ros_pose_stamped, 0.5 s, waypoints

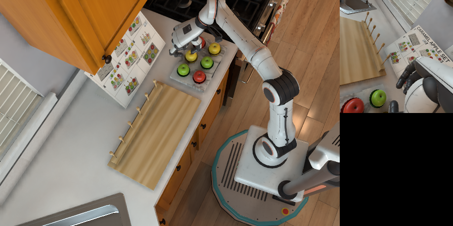R 572 -245 165, -1 1 -100, 84 54 0, 20, tips 23 36 155, 24 93 157, 9 62 105, -14 57 94, -30 56 85. Base. Camera 274 475 1460, 19 -30 -93, -93 -35 -8
pose: {position: {x: 0.5720, y: -0.2447, z: 0.1647}, orientation: {x: -0.481, y: -0.877, z: -0.001, w: 0.004}}
gripper: {position: 0.0203}
thumb: {thumb_x: 0.0233, thumb_y: 0.0356, thumb_z: 0.1555}
index: {index_x: 0.0242, index_y: 0.0928, index_z: 0.1569}
middle: {middle_x: 0.0086, middle_y: 0.0616, middle_z: 0.1052}
ring: {ring_x: -0.0137, ring_y: 0.0567, ring_z: 0.0936}
little: {little_x: -0.0301, little_y: 0.0558, little_z: 0.0847}
base: {forward: 0.0000, left: 0.0000, turn_left: 0.000}

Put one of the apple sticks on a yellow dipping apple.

pose: {position: {x: 0.6176, y: -0.1813, z: 0.1649}, orientation: {x: -0.460, y: -0.888, z: -0.005, w: -0.002}}
gripper: {position: 0.0130}
thumb: {thumb_x: 0.0242, thumb_y: 0.0416, thumb_z: 0.1543}
index: {index_x: 0.0243, index_y: 0.0892, index_z: 0.1563}
middle: {middle_x: 0.0089, middle_y: 0.0617, middle_z: 0.1055}
ring: {ring_x: -0.0138, ring_y: 0.0565, ring_z: 0.0932}
little: {little_x: -0.0298, little_y: 0.0558, little_z: 0.0848}
